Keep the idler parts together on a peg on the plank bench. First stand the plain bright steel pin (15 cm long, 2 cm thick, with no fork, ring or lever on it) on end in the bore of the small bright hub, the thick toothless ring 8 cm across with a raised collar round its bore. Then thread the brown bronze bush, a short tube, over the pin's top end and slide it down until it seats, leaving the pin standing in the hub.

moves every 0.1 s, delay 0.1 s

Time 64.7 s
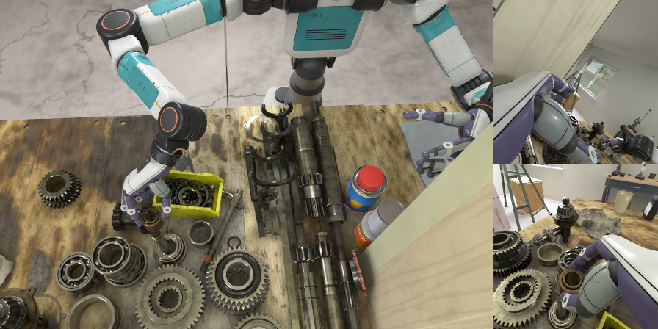C561 R449681320511584447402500480035t515520622i523570623m505571622r492528565l483531557e427651421 L577634343401510504506525597093t515510622i521397619m504395623r487394619l472398598e655693417

R502501491
R502502495
R500503499
hold
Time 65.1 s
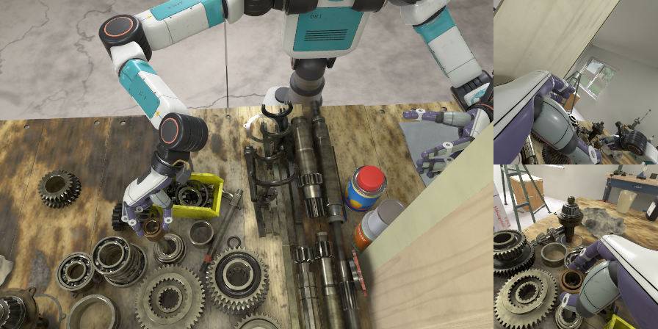C561 R450683315511585448402501480035t515520622i523570623m505571622r492528565l483531557e429651417 L577634343401510504506525597093t515510622i521397619m504395623r487394619l472398598e655693417

hold
hold
hold
L500499501
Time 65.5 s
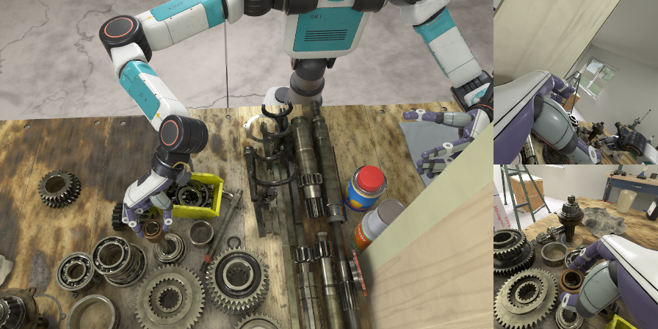C561 R450684315511585448402500480035t515520622i523570623m505571622r492528565l483531557e429651417 L577634342401510504506525597093t515510622i521397619m504395623r487394619l472398598e655693417

R501498502 L500499500
R500499502
hold
hold
